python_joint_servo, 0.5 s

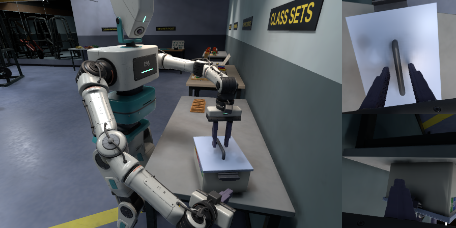R joints 49 34 -58 32 -39 74 -110, 593 -219 67, 26 90 -34, -96 28 0, 0. L joints 85 -3 -88 58 84 -89 -3, 521 -47 158, 0 0 -100, -89 -45 0, 40. Torso joints 388. Base. Camera 616 -768 606, -38 83 -40, 91 41 -1
right.servo_j([0.859, 0.595, -1.004, 0.553, -0.679, 1.288, -1.926])
right.gripper.move(0.000)
left.servo_j([1.477, -0.049, -1.538, 1.014, 1.472, -1.550, -0.044])
left.gripper.move(0.040)
torso.move(0.388)
base.move(0.000, 0.000, 0.000)

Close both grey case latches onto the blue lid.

left.servo_j([1.610, 0.170, -1.380, 1.334, 1.561, -1.608, 0.475])
left.gripper.move(0.000)
